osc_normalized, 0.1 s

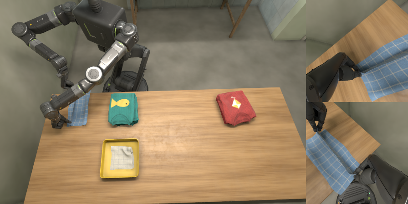R 409 -62 37, -13 55 -82, 72 -52 -46, 0, tips 11 41 124, 18 49 125, 6 45 63, -10 43 56, -22 42 51. L 628 56 39, -22 41 -88, -53 71 47, 0, tips 14 -40 126, 16 -53 126, 6 -45 63, -10 -43 56, -22 -42 51. Base. Camera 666 714 1074, -37 -20 -91, -46 89 -1

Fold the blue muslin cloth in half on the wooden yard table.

[0.007, -0.019, -0.016, 0.006, 0.013, -0.006, 0.99, 0.000, 0.000, 0.000, 0.000, 0.000, 0.000, 0.000, 0.000, 0.000, 0.000, 0.000, 0.000, 0.000, 0.000, 0.000, -0.001, -0.003, -0.001, 0.021, -0.003, 0.003, 1.00, 0.000, 0.000, 0.000, 0.000, 0.000, 0.000, 0.000, 0.000, 0.000, 0.000, 0.000, 0.000, 0.000, 0.000, 0.000, 0.000, 0.000, 0.000]
